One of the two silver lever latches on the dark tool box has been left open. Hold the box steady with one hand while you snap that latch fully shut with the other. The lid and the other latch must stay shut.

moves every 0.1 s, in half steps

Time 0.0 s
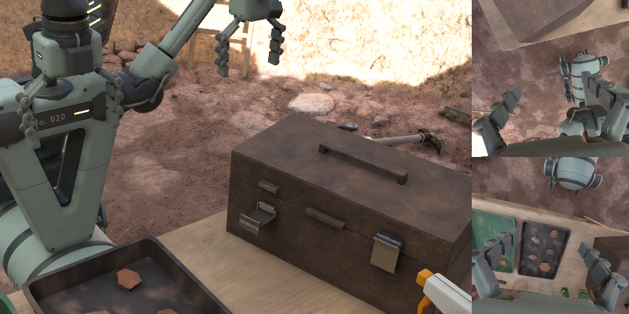C530 R449616455500600500579500561116e369579470 L517616532500600500421500439116e505585610

R500500500500500500460 L500500500500500500460
R508504498501500497460 L505500494499500498460
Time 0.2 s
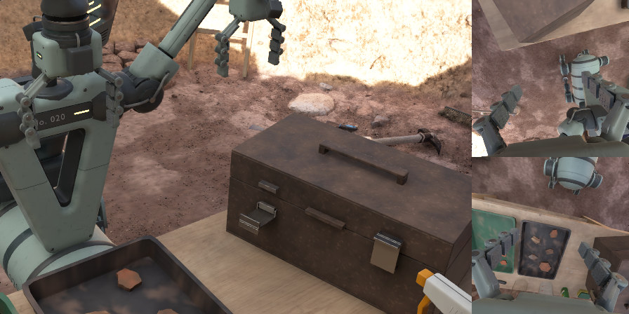C530 R449616455500600500579500561116e369579470 L517616532500600500421500439116e505585610

R519512494506498494460 L510498486497498497460
R538524488513496489500 L522498470494496494500
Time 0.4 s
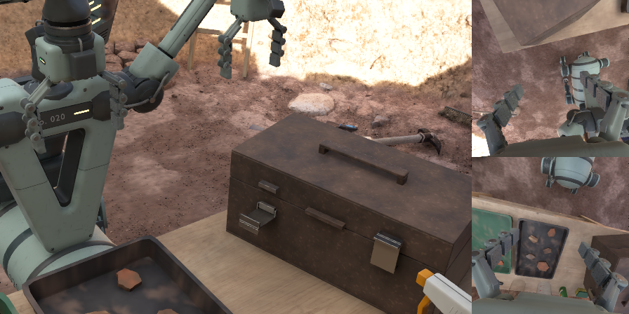C530 R452618454503600503579495562115e369580468 L518616529502600498421500438107e505585609

R559536481517494482500 L536498453491492490460e516502472
R574546477520492477460 L542496441488490489460e523504466
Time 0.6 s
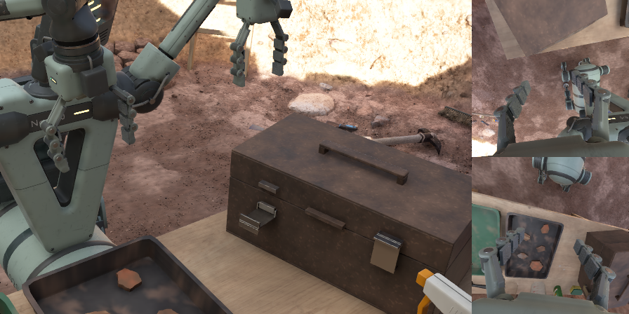C530 R459622452511599511576485563094e372583464 L523615524506600495424501436080e506585606

R579548477524490476460 L545496438486492488465
R579548479524492476460 L545496438485492486500e512500465
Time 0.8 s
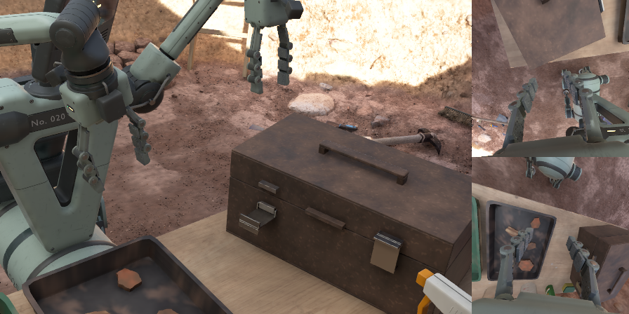C530 R468628449518596521572472564065e376588458 L528615517511599490426501433052e508585602

R579550479524492476460e535548458 L547498437487490485500e518506463
R581552483526492475460e537552457 L547498437485490486500e516504464
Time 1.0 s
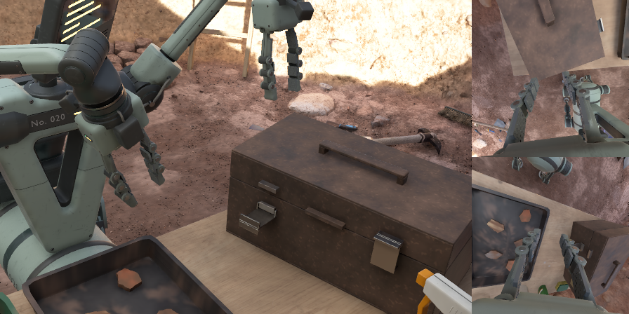C530 R477633447526592530567460563036e380593454 L533615509517598486429502430052e510585598

R581552483525492473464e539558456 L547500437485492486500e518508465
R579552486523492474500 L545500438487492485500e520512464
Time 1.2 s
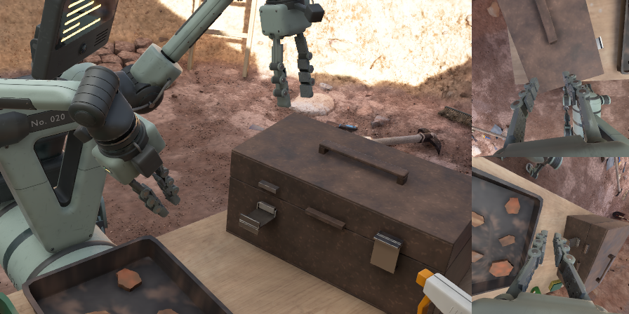C530 R486639445534585540560448560007e385599449 L538614502522596481431502428052e511586593

R578556488523492474500 L547502437485490486500e522514462
R577558493523490474500 L547504437485490486500e526520463
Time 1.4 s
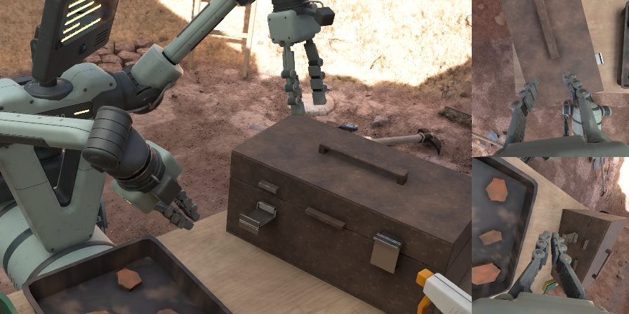C530 R494645444540578549553437557004e390607445 L544615495528593477434502425052e514587589

R577558497524490476500 L545508438485492486500e526522463
R568556504522492476500 L543510443488492487500e523522466
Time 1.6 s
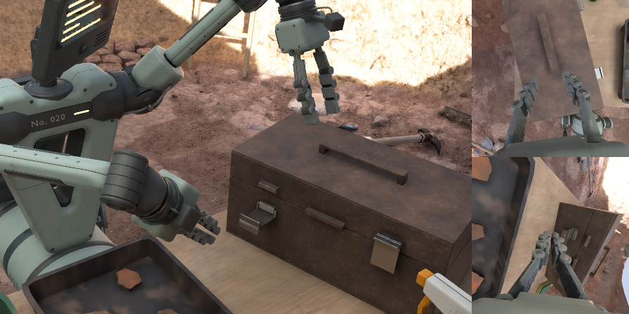C530 R503652444544569557545428553004e396615442 L549616488533591474436501423052e517590584

R556554512521494479500 L537512451488492489500e522522470
R538540513516496484500 L526510463491494490500e513514481
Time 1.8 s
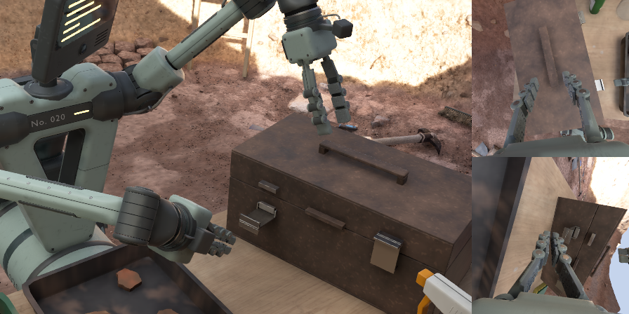C530 R508658445547561563538421548004e401623440 L553617483537588472439500421052e519592580

R523526514509498489500 L518510478494496494500
R509512510504500492500e501524489 L507504489
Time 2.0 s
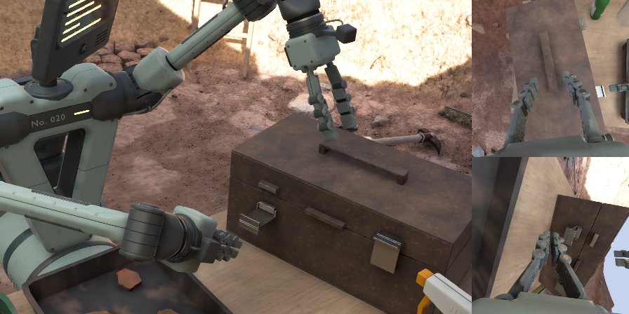C530 R511660447549558565535418546004e402627439 L554618481539587471440500420052e520593579

L501500497497500499500
R500502500 L500500500
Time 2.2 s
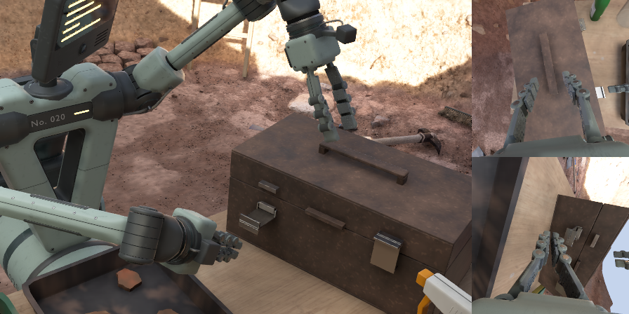C530 R510660447550557565534418546004e401629438 L554618481540587470440500420052e520593579

hold
hold
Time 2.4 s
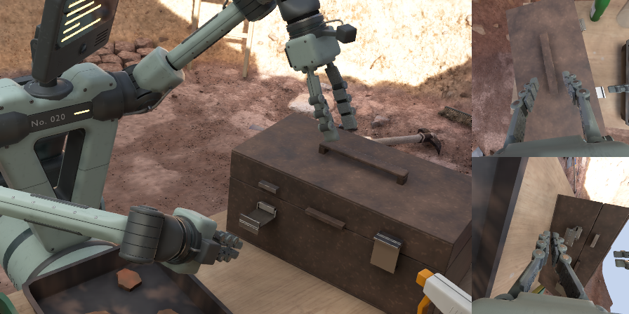C530 R511660447550557565535418546004e401629439 L554618481540587470440500420052e520593579

R500500500 L498506501
R501500502 L496514501
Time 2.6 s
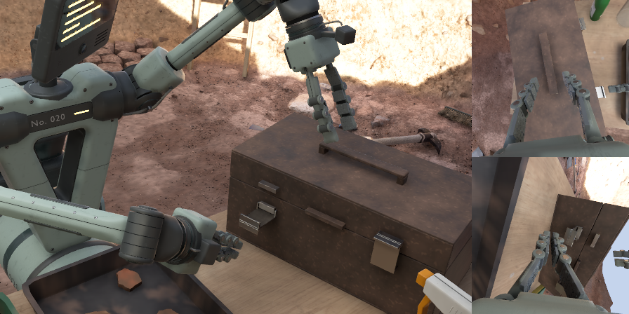C530 R511660447550557565535418546004e401629439 L554619481540587470440500420052e520593580

R502502506e501512496 L499524503
R503504510e503512495 L499536503
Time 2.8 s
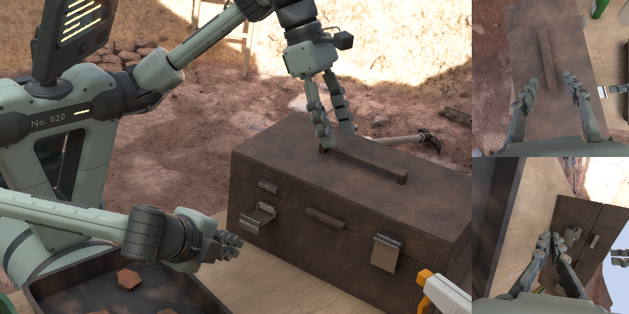C530 R511660448549557565535418546004e401630438 L554622481540587470440500420052e521594580

R505506511e501508497 L500536500
R509506514 L500526500500500500460
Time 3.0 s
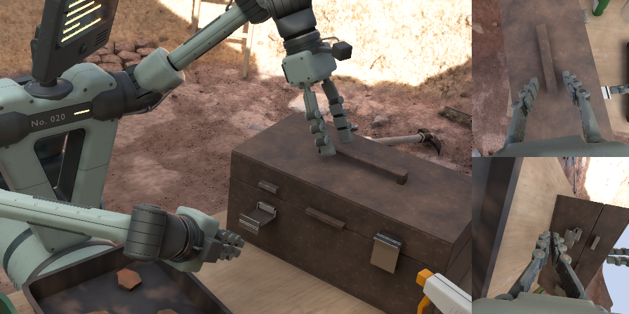C530 R512661449549558565535418546004e401631438 L554626481540587470440500420052e522595582

R509506514 L500516500500500500460
R509504516 L500510500500500500460
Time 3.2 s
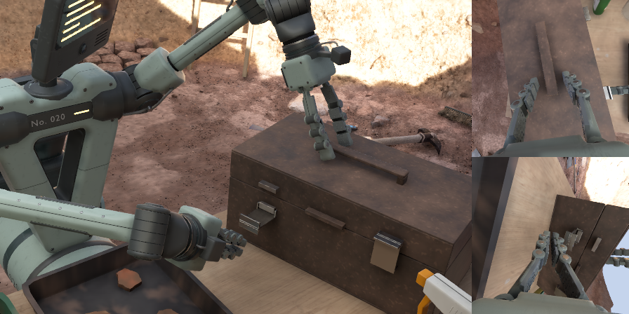C530 R513662451550557565535418546004e402631438 L554627481540586470440500420052e522596582

R511504515 L500508500
R511504513 L500508500
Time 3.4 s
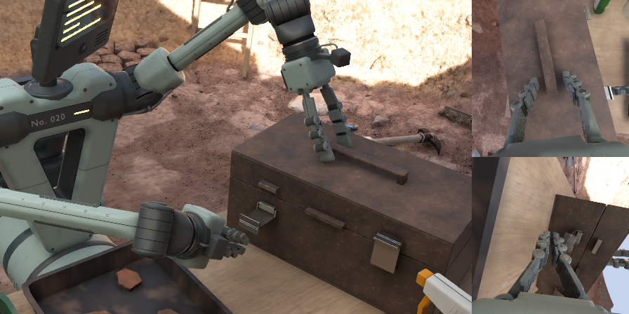C530 R514662453549558565535418546004e402631438 L554628481540586470440500420052e522596582

R510504512 L500510500
R508504512 L499516498501500502460
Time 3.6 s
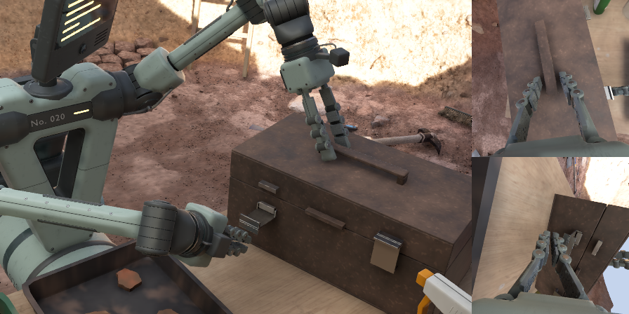C530 R515662454550557565535418546004e403631439 L554628482541586469440500420034e522596582

R507504510 L502522499501500502490
R506502505 L501528497501500502472
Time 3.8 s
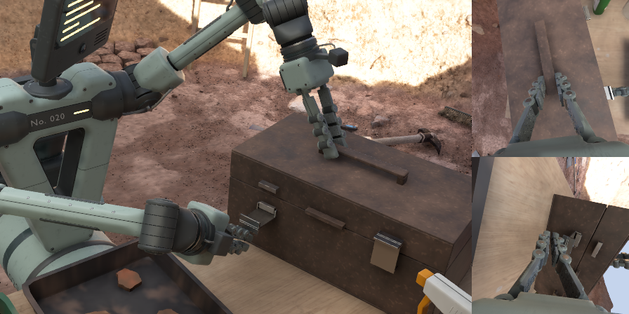C530 R515663455550557565534418546004e404631439 L554628481541586469440500420021e522596583

R504502501 L502530499
hold
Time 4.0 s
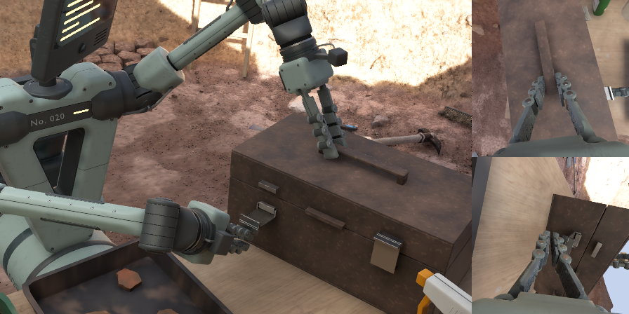C530 R516663455550557565534418546004e404631439 L554628481542585468440500420026e523596583

hold
hold
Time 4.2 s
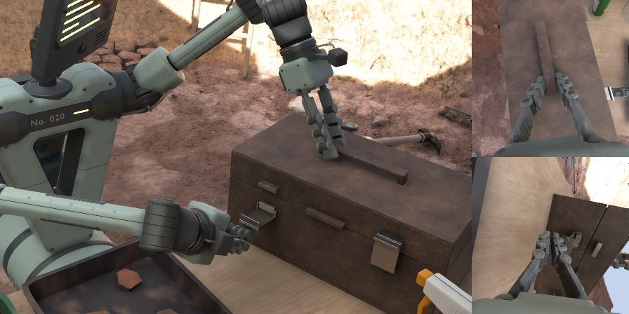C530 R516663455550557565534418546004e404631439 L554628481542585468440500420024e523596583

hold
hold
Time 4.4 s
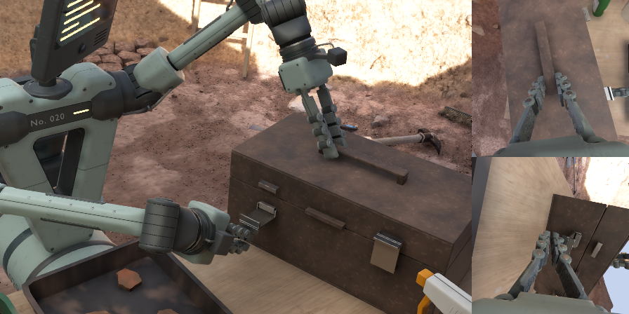C530 R516663455550557565534418546004e404631439 L554628481542585468440500420021e523596583

hold
hold
R503504497
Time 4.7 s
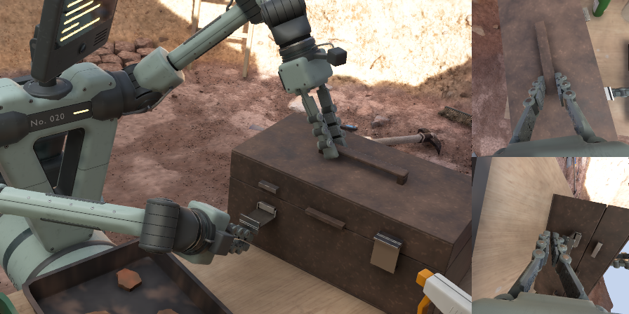C530 R515663455550557565534418546004e404631439 L554628481542585468440500420021e523596583

R505504496
hold
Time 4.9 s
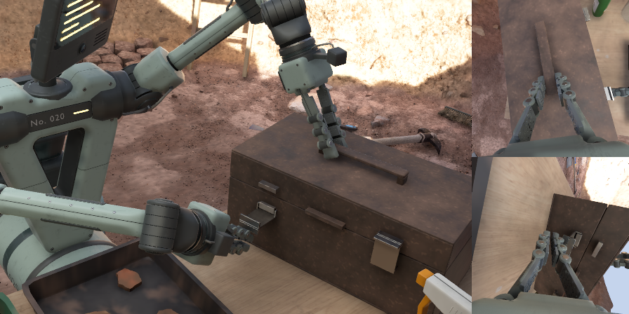C530 R516663455550557565534418546004e404632439 L554628481542585468440500420021e523596583

hold
hold
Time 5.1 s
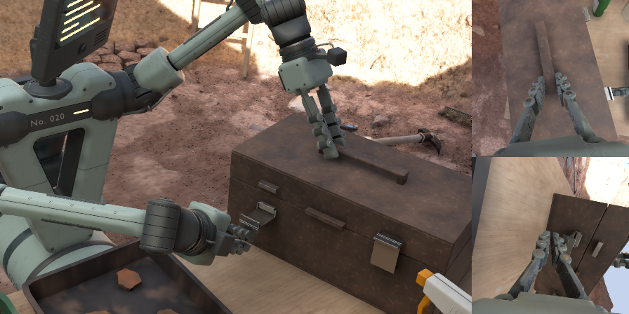C530 R516663455550557565534418546004e404632439 L554628481542585468440500420021e523596583

R504492499
R504480499499502503500
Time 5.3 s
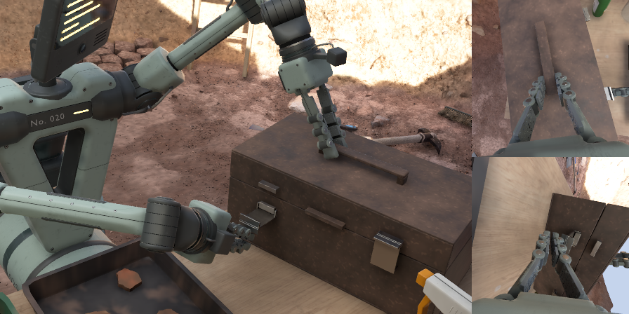C530 R516661455550558565535418546004e404631439 L554628481542585468440500420021e523596583

R502472499490502509500
R501468497481500514500
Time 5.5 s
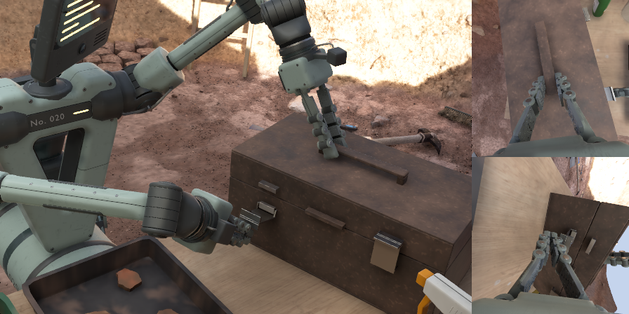C530 R516658455548563562538422550004e405628440 L554628481542585468440500420021e523596584

R504464501476498518500
R508464504473500521500
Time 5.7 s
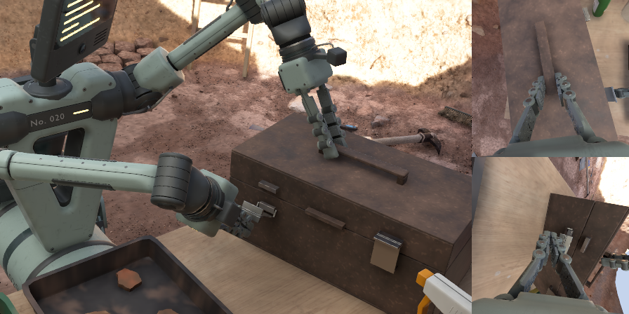C530 R516653455542572556543430557003e408622444 L554628481542585468440500420021e523596583

R511464507473500521500
R512466511473500521500e550450560
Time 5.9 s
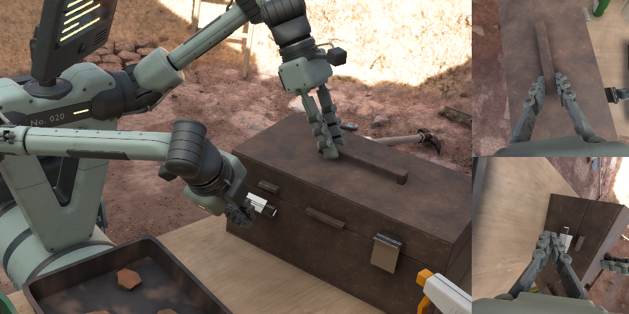C530 R516649456537580548548440564004e413617449 L554628481542585468440500420021e523596583

R514470512475500520500e551458564
R515476514478500517500e550472560
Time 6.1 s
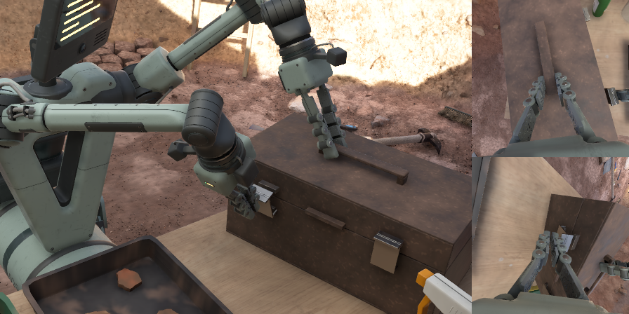C530 R518645457531586540552450569004e419612456 L554628481542585468440500420021e523596583

R514484512485500511500
R514490512492500507500
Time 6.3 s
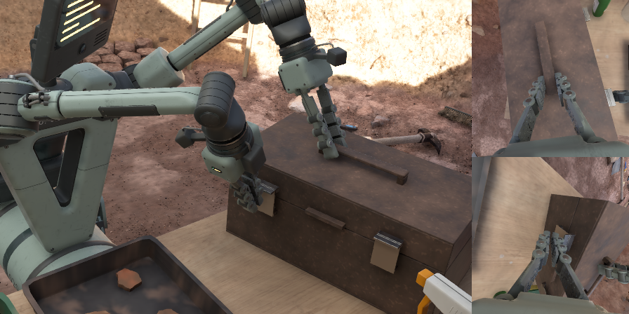C530 R519643459528589536554455571004e423610462 L554628481542585468440500420021e522596583

R514492512
R515492514 L501530497
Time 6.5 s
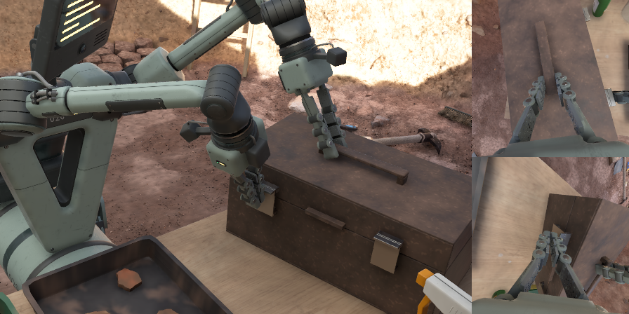C530 R520642461527590535555456571003e426610464 L554628481542585468440500420021e523596583

R515494514500500500500 L501530496
R516494516
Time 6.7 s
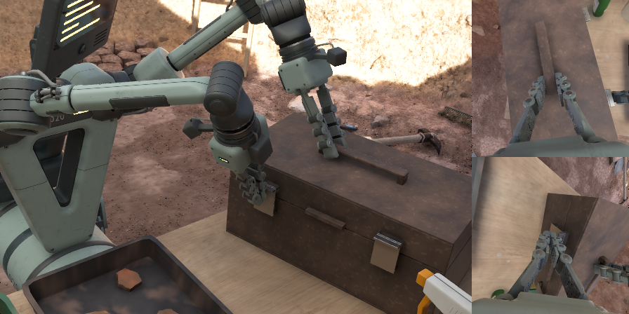C530 R521642461526590534555457572004e427610465 L554628481542585468440500420021e523596583

R518492517 L500530494
R519492521
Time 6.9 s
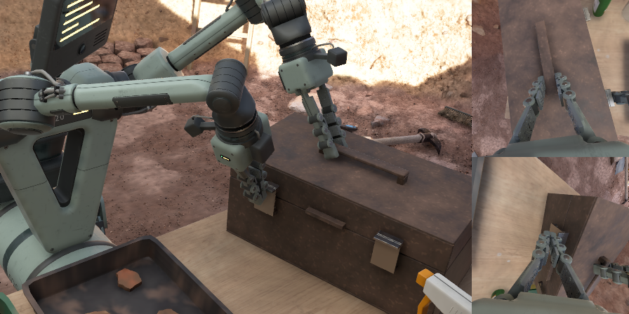C530 R521642462526591534556458572004e428610467 L554628482542585468440500420021e523596583

R519492521 L498530492
hold
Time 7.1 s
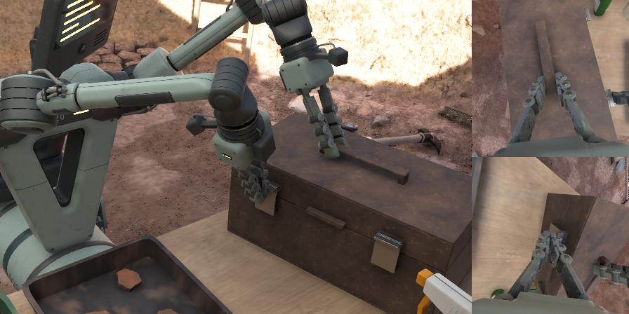C530 R521641462525591533556458572004e429610467 L554628482542585469440500420021e523596583

hold
R508498506 L496526495
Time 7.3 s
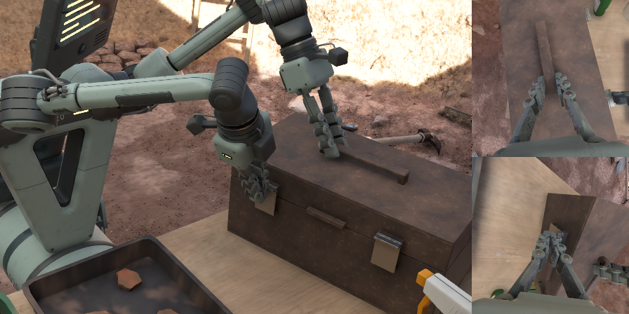C530 R521641462525591533556458572004e429610468 L554628482542585469440500420021e523596583

R498502494 L497522499504502505540
R484504476 L497516499504502505540
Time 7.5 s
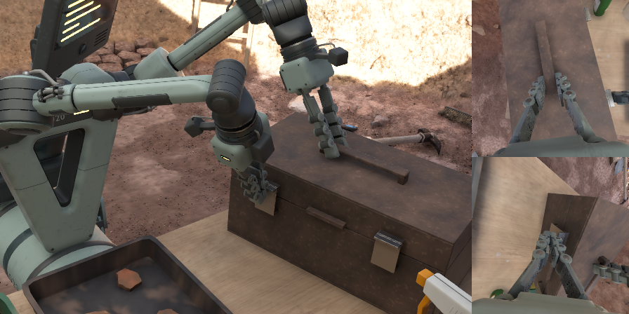C530 R521642461526590534555457572004e428610466 L554628482542585469440500420021e522596583

R470506457 L498510501504500505540
R463502449 L498506501504500505540
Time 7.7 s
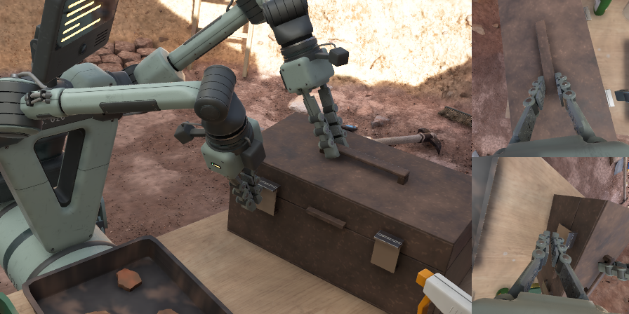C530 R517642456527590535554456572004e424610463 L554628482541586469440500420022e522596583

R464498451500500500540 L498500501504502505540
R465490454500500500540 L500496500503500503540
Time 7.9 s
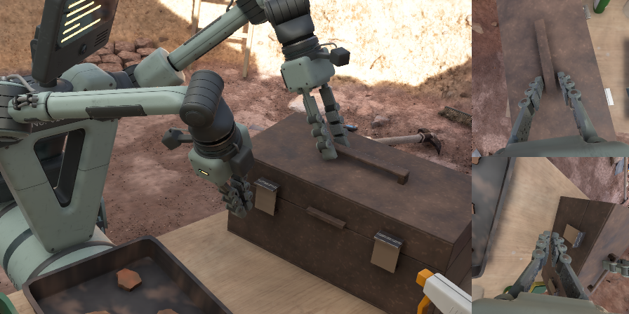C530 R513641450527590535554456572004e421610460 L554628482540587470440500420040e522596583

R465486454500500500540 L502488499501500502540
R468480458501500502540 L500470500500500500540
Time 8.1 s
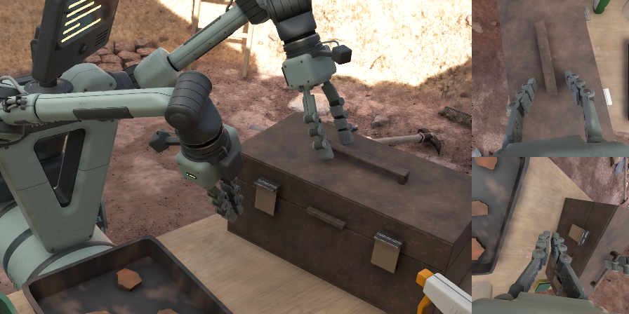C530 R509639445527590535555456571006e418610458 L554626482540587470440500420068e522595582

R475476466501500502540 L498450501500500500540
R483476478500500500540 L498438501500500500540
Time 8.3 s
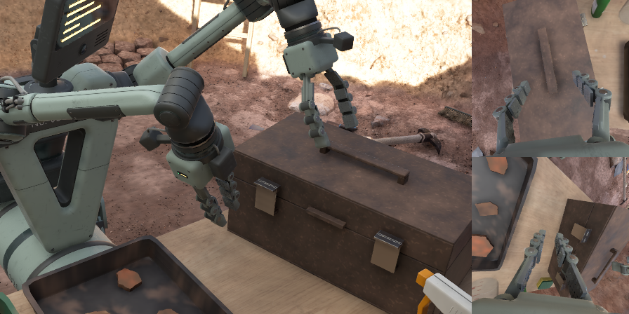C530 R507637442526590535555456571022e419610458 L554621482540587470440500420089e520594581

R487476485500500500540 L500434500500500500527
R493482492498500501540 L500444500
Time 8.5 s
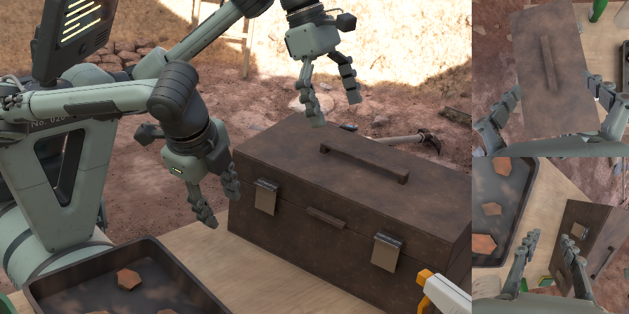C530 R505634440527590535555456571047e420610459 L554612482539587470440500420116e518591579

R499490498498500501540 L500462500
R502496499500500500540 L502482499
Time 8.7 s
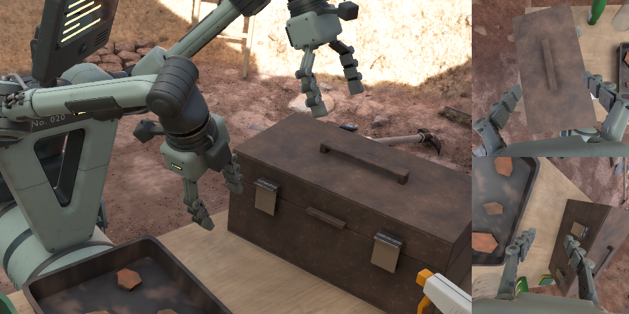C530 R505633440527590534555456571069e421610460 L554609482539587470440500420116e516590577

R500500500500500500540
R501502502500500500540 L500500500
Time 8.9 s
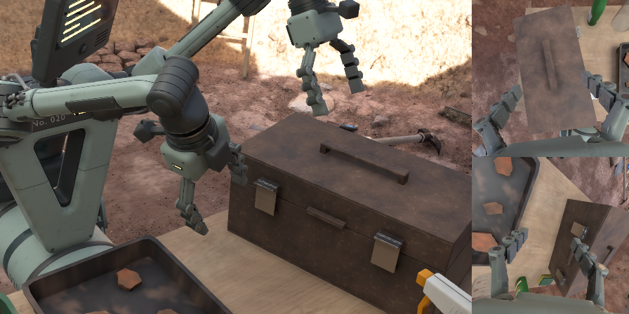C530 R505633440527590535555456571096e421610460 L554609482539587470440500420116e516590577

R500500500
hold
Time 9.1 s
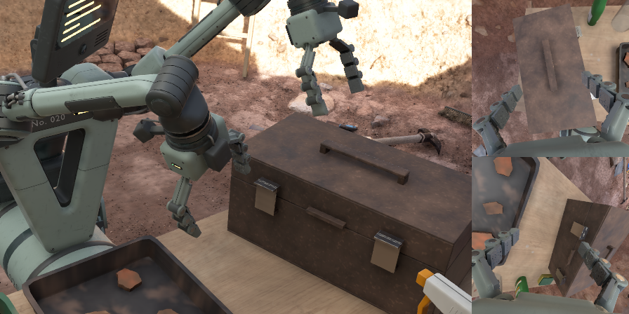C530 R505633440527590535555456571116e421610460 L554609482540587470440500420116e516590577

hold
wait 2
R498500501
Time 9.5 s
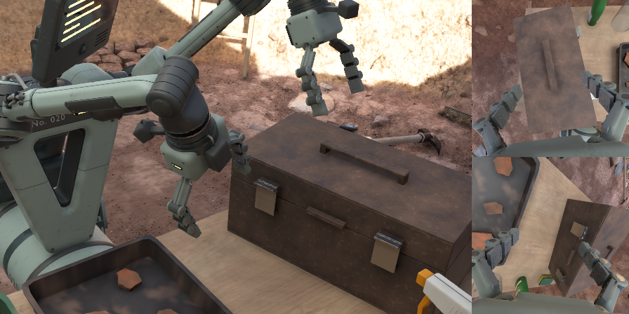C530 R505633440527590535555456571116e421610460 L554609482540587470440500420116e516590577

R499498503
R498498501
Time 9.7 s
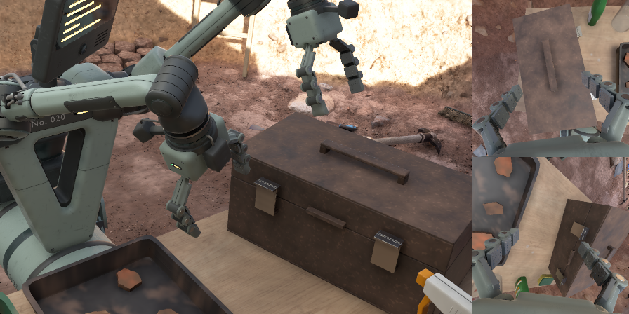C530 R505633441527590535555456571116e420609459 L554609482540587470440500420116e516590577

hold
hold
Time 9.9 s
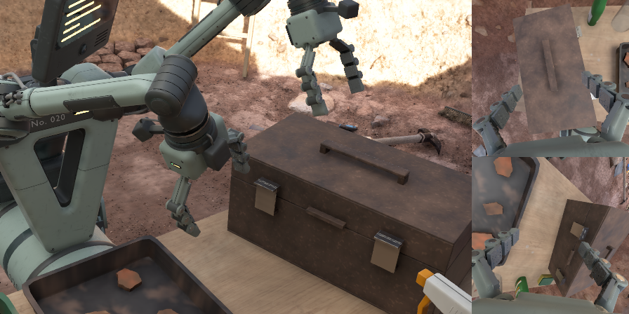C530 R505633441527590535555456571116e420609459 L554609482540587470440500420116e516590577

hold
hold
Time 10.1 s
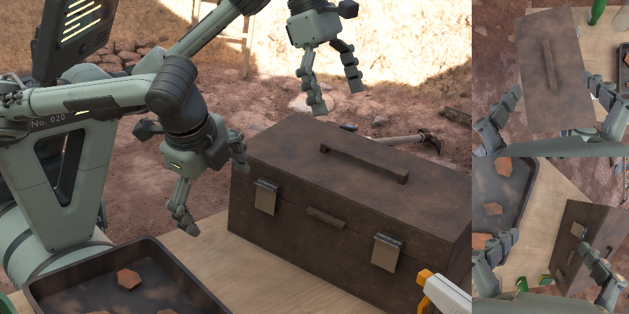C530 R505633441527590535555456571116e420609459 L554609482540587470440500420116e516590577

hold
hold
